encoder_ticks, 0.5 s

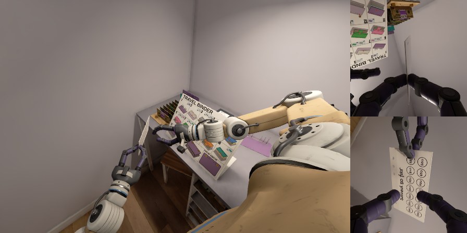R joints 34 79 -72 129 10 -15 63, 419 -247 248, 75 56 -35, 29 20 94, 24, tips 0 -21 146, 0 20 147. L joints 54 0 -116 81 48 -27 -46, 430 -160 231, 66 -75 -2, 74 65 19, 0, tips 0 4 145, 0 -6 146. Torso joints 697. Base. Head -40 39. Camera 80 -58 667, 59 -50 -63, -65 -76 0
2430,2944,1230,3519,2157,1881,2761,24,0,-21,146,0,20,147,2668,2050,732,2971,2595,1735,1522,0,0,4,145,0,-6,146,697,0,0,2048,1591,2492

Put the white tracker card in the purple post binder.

2589,2941,1299,3507,1830,1945,2935,24,0,-20,146,0,20,147,2730,2024,638,2967,2636,1681,1078,0,0,-25,124,0,36,112,697,0,0,2048,1592,2492
